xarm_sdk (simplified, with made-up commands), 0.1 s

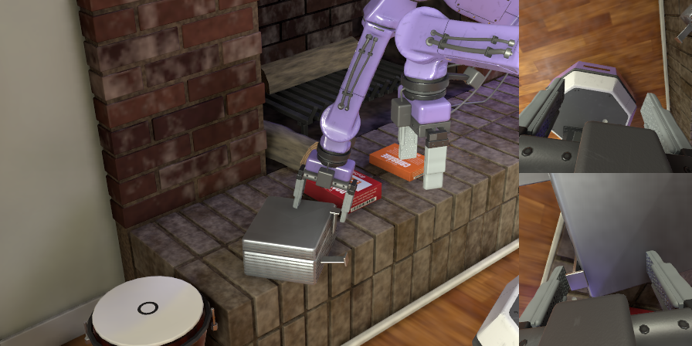R 490 -377 97, 18 -10 -98, 85 -48 20, 94. L 424 -17 370, 0 0 -100, 0 -100 0, 94. Camera 850 971 933, -15 -87 -47, -98 20 -5
right.set_servo_cartesian([490.0, -376.6, 96.9, 168.3, 0.2, 60.7])
right.set_gripper_position(850)
left.set_servo_cartesian([423.8, -17.4, 370.3, -180.0, 0.0, 0.0])
left.set_gripper_position(850)

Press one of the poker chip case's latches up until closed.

right.set_servo_cartesian([487.8, -376.4, 79.1, 170.7, 0.0, 60.7])
left.set_servo_cartesian([423.6, -17.4, 370.5, -180.0, 0.0, 0.0])
